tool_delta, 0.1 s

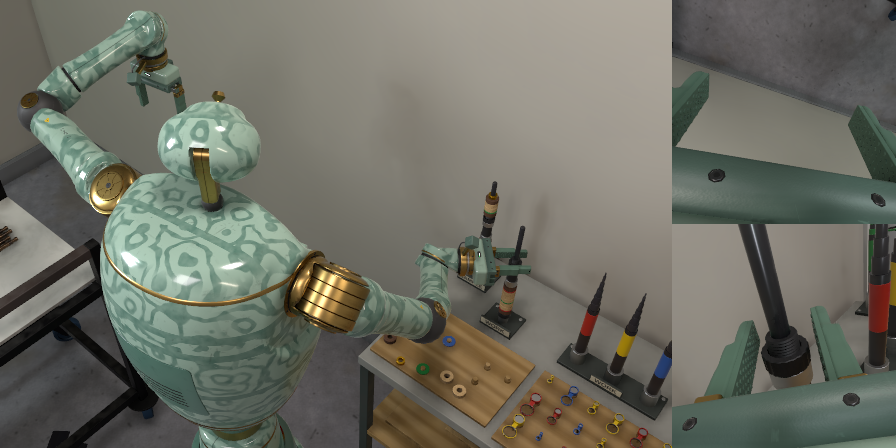R 421 1315 1234, 100 0 -1, -1 -2 -100, 42. L -426 1058 1504, 0 100 0, -84 0 54, 110. Base. Camera 1536, -1 69 72, 100 1 0

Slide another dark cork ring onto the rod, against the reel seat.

R500500479500499500500 L500500500 B500500500
